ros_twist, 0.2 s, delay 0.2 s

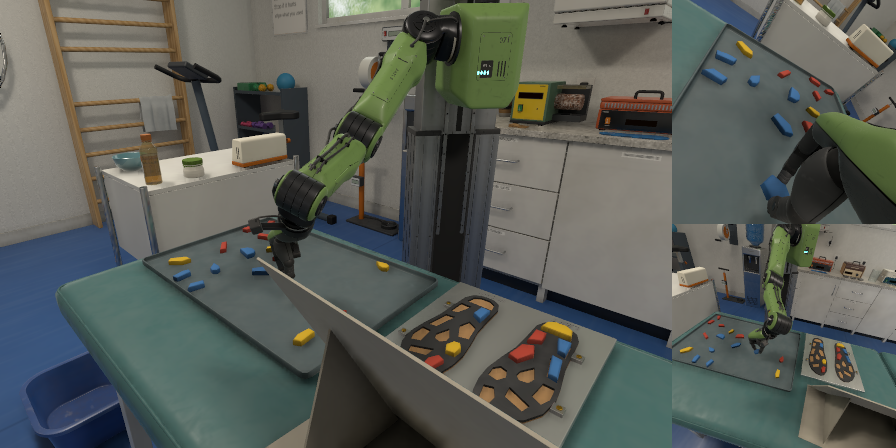R 434 -513 59, -1 6 -100, -94 -34 -1, 7, tips 15 30 124, 16 60 125, 6 45 63, -10 43 56. Base. Camera 1166 -461 452, -93 6 -36, 7 100 -2

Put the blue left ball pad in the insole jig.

twist: {linear: {x: 0.001, y: 0.003, z: -0.001}, angular: {x: 0.00, y: 0.00, z: 0.00}}
gripper: {position: 0.000}
thumb: {thumb_x: 0.000, thumb_y: 0.000, thumb_z: 0.000}
index: {index_x: 0.000, index_y: 0.000, index_z: 0.000}
middle: {middle_x: 0.000, middle_y: 0.000, middle_z: 0.000}
ring: {ring_x: 0.000, ring_y: 0.000, ring_z: 0.000}
cmd_vel: {linear: {x: 0.026, y: 0.001}, angular: {z: 0.24}}
